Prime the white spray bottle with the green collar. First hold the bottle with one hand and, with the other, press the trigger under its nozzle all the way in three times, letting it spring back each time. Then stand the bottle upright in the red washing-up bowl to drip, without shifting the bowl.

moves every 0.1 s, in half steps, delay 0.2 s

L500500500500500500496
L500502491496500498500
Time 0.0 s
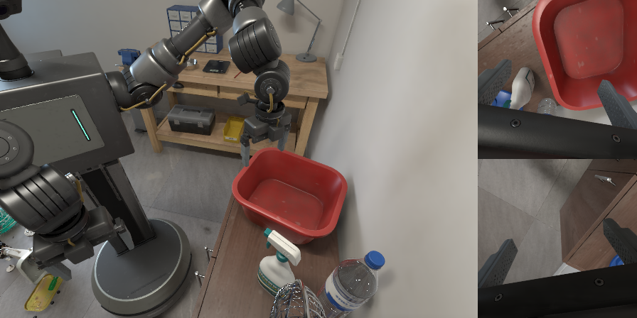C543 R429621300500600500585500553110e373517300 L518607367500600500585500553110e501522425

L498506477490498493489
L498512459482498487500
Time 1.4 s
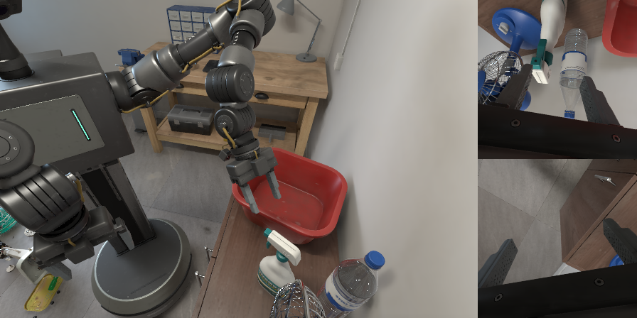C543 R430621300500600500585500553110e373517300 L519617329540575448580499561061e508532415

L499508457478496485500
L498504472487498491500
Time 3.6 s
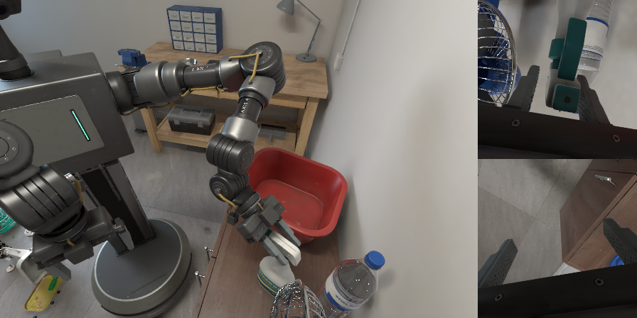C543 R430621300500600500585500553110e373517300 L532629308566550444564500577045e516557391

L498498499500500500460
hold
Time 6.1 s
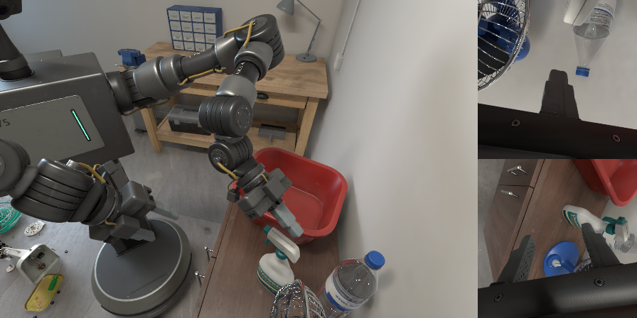C543 R462611314549584523574446541060e370527286 L532607308564550442567500575000e513544398

L498498499500500500540
L498500499500500500534
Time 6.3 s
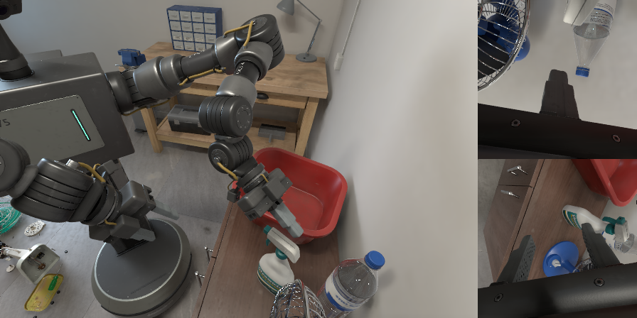C543 R462611314549584523574446541060e370527286 L532607308564550442567500575009e513544398

hold
L500500500
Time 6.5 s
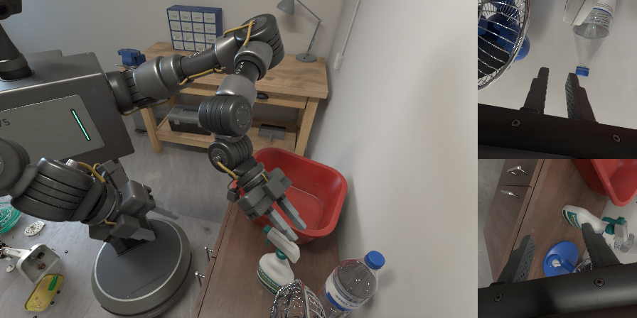C543 R462611314549584523574446541060e370527286 L532606308564550442567500575037e513544398

hold
L502508501
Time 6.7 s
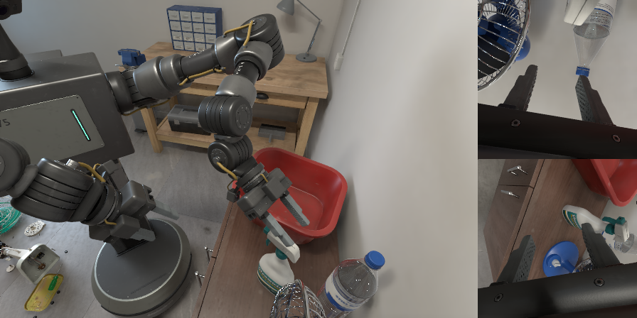C543 R462611314549584523574446541060e370527286 L532607308564550442567500575050e513544398

L501524503
L501540503
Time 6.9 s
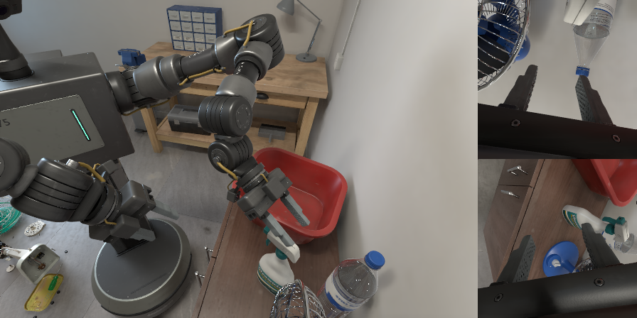C543 R462611314549584523574446541060e370527286 L532607308564550442567500575050e513544398

L501548503
L501552503
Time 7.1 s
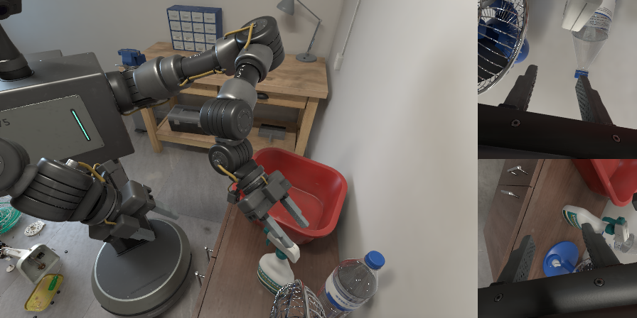C543 R462611314549584523574446541060e370527286 L532611308565550442567501575050e514546398

L501552503
L502550501
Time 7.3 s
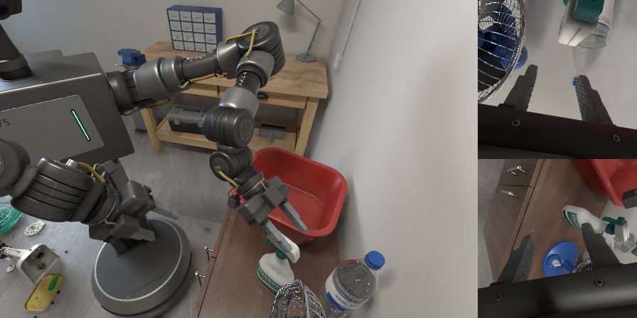C543 R462611314549584523574446541060e370527286 L532616309565550442567500575050e515549397

L500548500
L499546502
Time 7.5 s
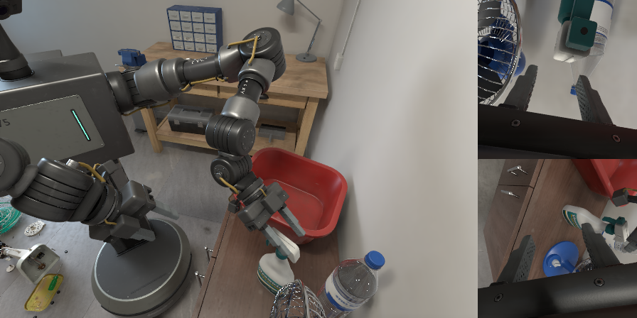C543 R462611314549584523574446541060e370527286 L533621309565550442566500575050e516552396

L499542502501500498500
L499530502
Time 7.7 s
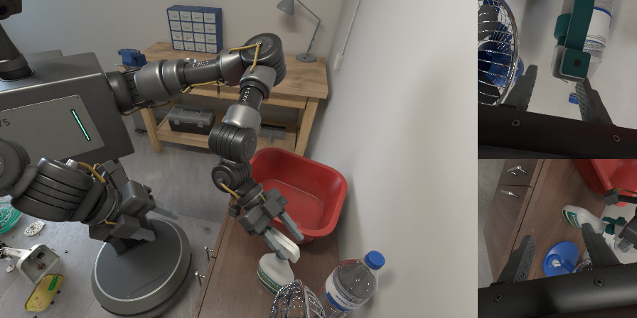C543 R462611314549584523574446541060e370527286 L533626309565550442566500575050e516555395

L498514499500500500500
hold
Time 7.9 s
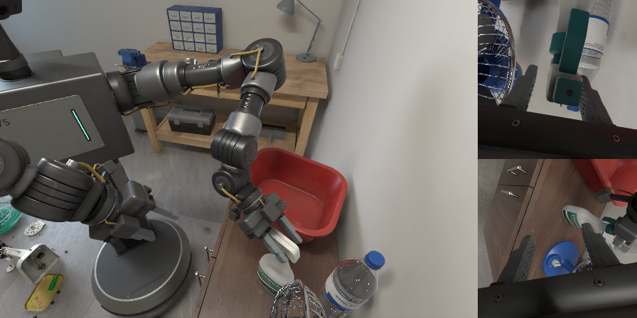C543 R462611314549584523574446541060e370527286 L533629309565550443566500575050e517557394

hold
L500498500500500500460
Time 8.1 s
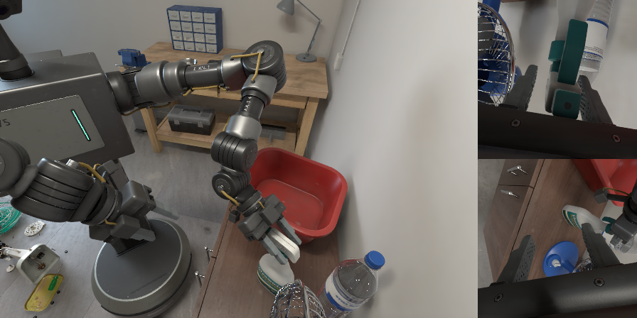C543 R462611314549584523574446541060e370527286 L533630309565550443566500575050e517557394

L500498500500500500460
L500500500500500500460
L498500499500500500465
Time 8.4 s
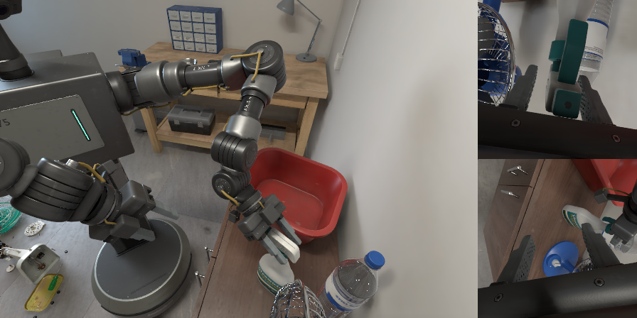C543 R462611314549584523574446541060e370527286 L533630309565550443566500575042e517557394

hold
hold
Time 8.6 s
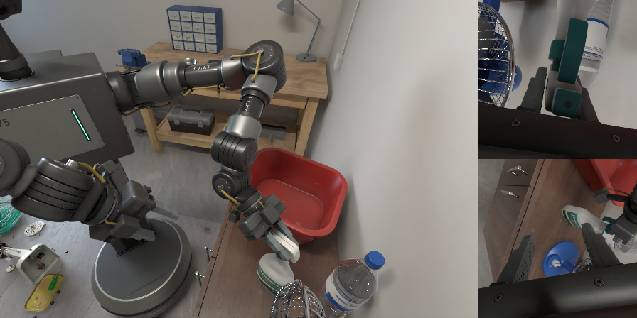C543 R462611314549584523574446541060e370527286 L533630309565550443566500575024e517557394

L500500500
hold
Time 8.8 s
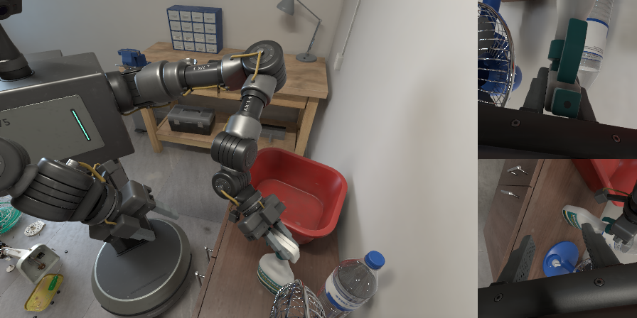C543 R462611314549584523574446541060e370527286 L533630309565550443566500575024e517557394

hold
R514494507504502493495 L498482499
R533488514507502486485 L498462499
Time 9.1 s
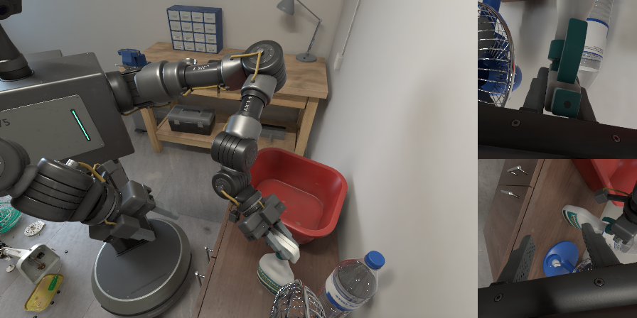C543 R462611314549584523574446541060e370527286 L533630309565550443566500575024e517557394

R551480523512502475500 L499430497500502500500
R562476528515504469483 L496410498
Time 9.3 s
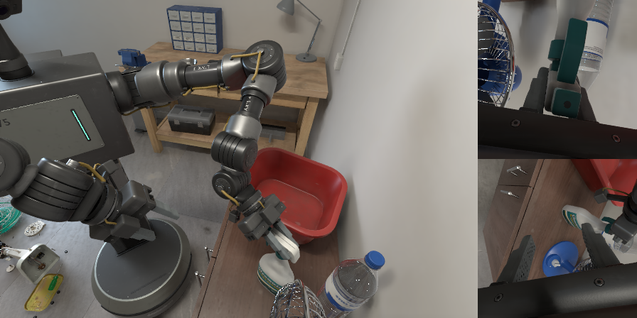C543 R464610315551583524573444539059e370528285 L533629309565551443566500575024e516555394

R567472531517504466500 L495396502496504498500
R569470532518504464490 L494396504
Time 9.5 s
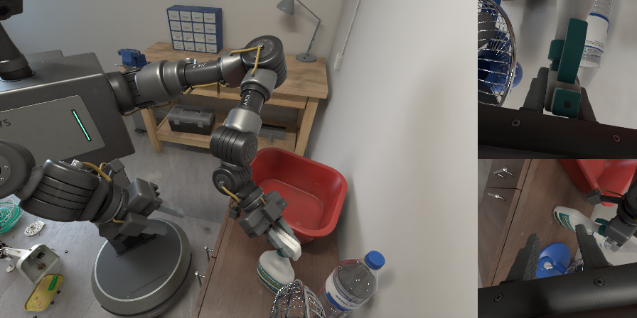C543 R469608317558577527567436536039e372532283 L533622309564552443567500574024e515550397

R571470532518504464500 L493396505497506496500
R571470532518504464490 L490400506497510496500
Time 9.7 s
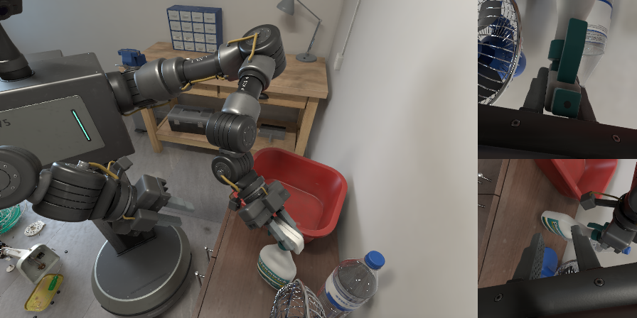C543 R476606320567568530560426531029e374536281 L532613309563552442568500573024e514545400

R569470532518504464500 L481402515496516498500
R569468532518506464493 L473408524495520497500
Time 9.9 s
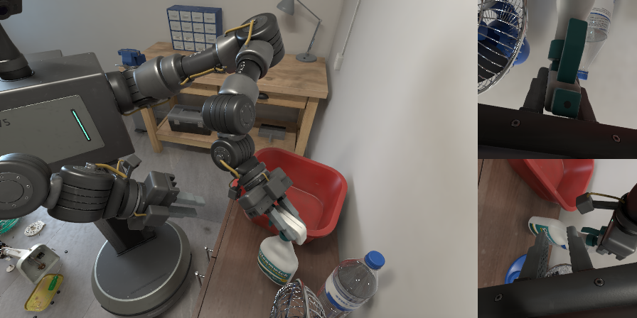C543 R484603324575557533551418526018e376542281 L532603310562552441569499572024e512540404

R567468531518504464500 L465426532495524497500
R563470531515504465495 L464446533497526496500
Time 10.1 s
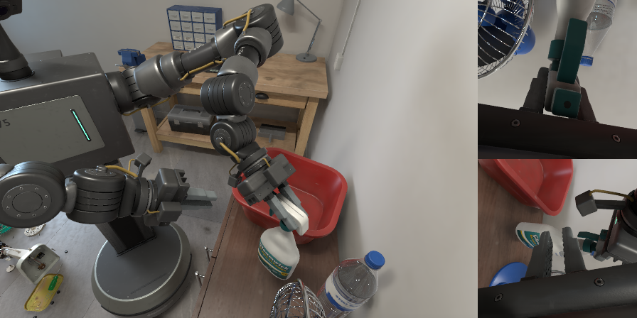C543 R491600326581546535542411520008e380548280 L530595311558552437574500568024e512538412

R551476523512504470500 L468470529498522499500
R539482517510502480500 L475482519496518498500
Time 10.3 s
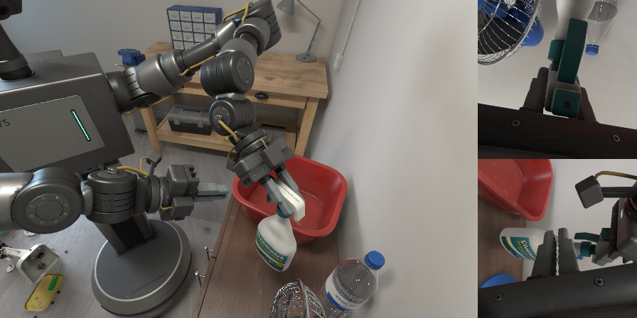C543 R497597330587534537531406514000e383554281 L526588315553551432579500561024e512539420

R519490507505502489500
R505494503503502495500 L492494503
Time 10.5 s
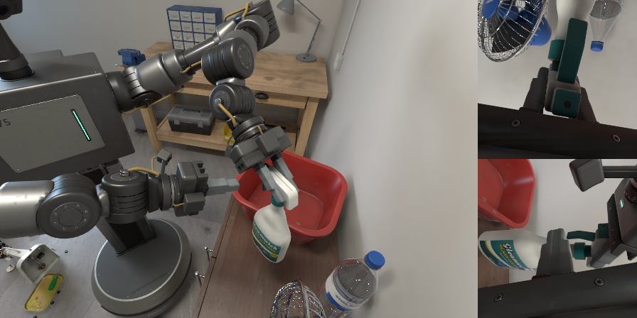C543 R503595332590525537523403510000e386559282 L524586317548551428583500556024e513542425

hold
hold
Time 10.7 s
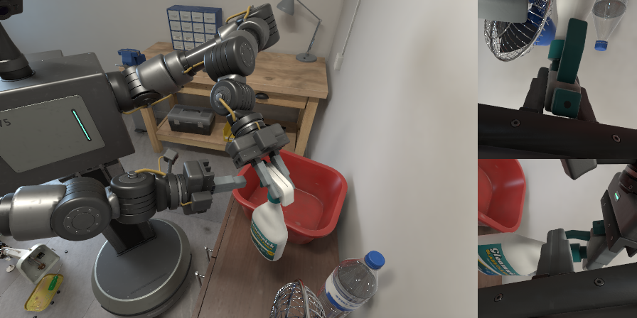C543 R505594333591522537520402508000e386560282 L523586318546550426585500553024e513543426

hold
hold
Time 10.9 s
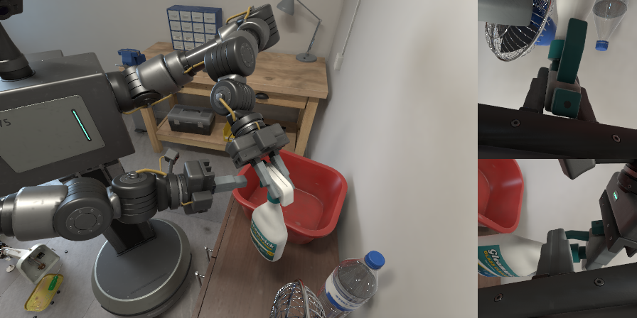C543 R505594333591521536520402508000e386560282 L523586318546550427585500553024e513543426

R496498503 L498492504
L496492503
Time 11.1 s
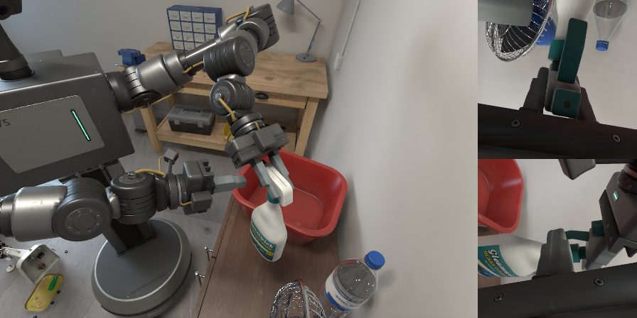C543 R504594333591521536519402508000e386560282 L523586318546550427585500553024e513543426

hold
hold
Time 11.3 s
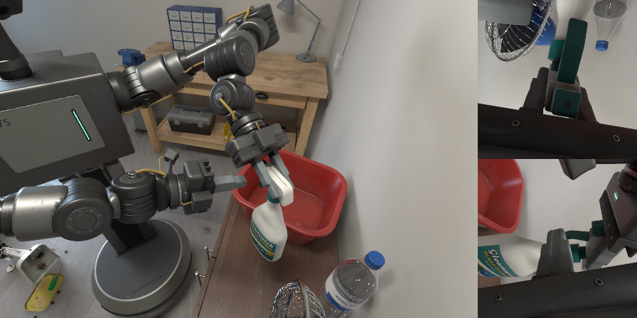C543 R504594333591521536520402508000e386560282 L523586318546550427585500553024e513542426

hold
hold
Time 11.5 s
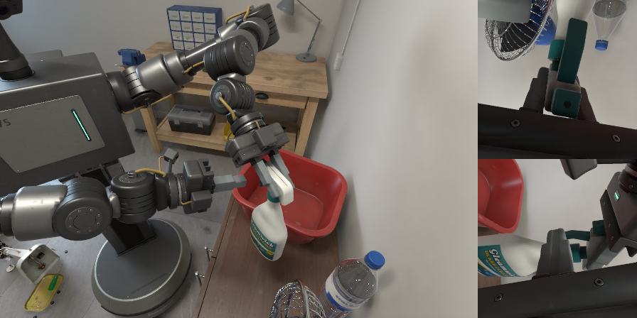C543 R504594333591521536520402508000e386560282 L523586318546550427585500553024e513542426

R518504509
R538508518
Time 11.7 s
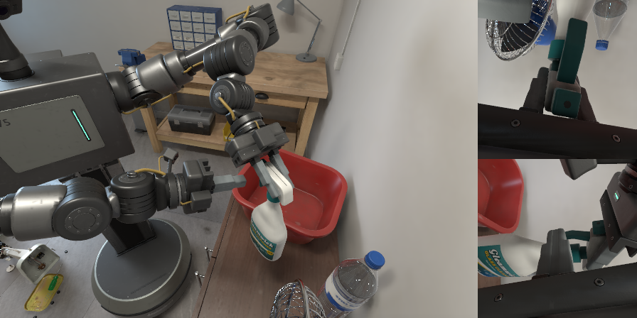C543 R504594333591521536520402508000e386560282 L523586318546550427585500553024e513542426

R550510525
R547508518500502500500
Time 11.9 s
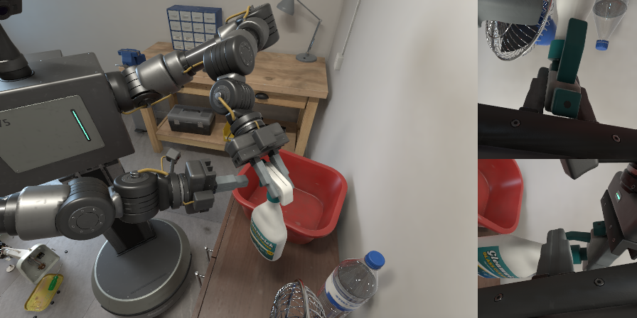C543 R508595334591521537520402508000e389562285 L522586318546550427585500553024e513542426

R535504501
R522500482
